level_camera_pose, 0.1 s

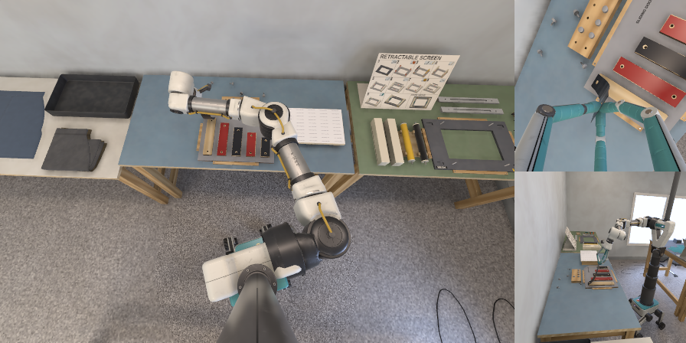R -270 910 678, 1 94 34, -4 34 -94, 0, tips 0 -5 199, 1 3 199, -6 4 199. Base. Camera 1135, 0 93 36, 100 0 0
R433727420501594534496534406000t500500500i500500500m500500500 B500500500

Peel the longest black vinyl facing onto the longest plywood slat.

R432727420501594533496533406031t500521491i476484487m525485487
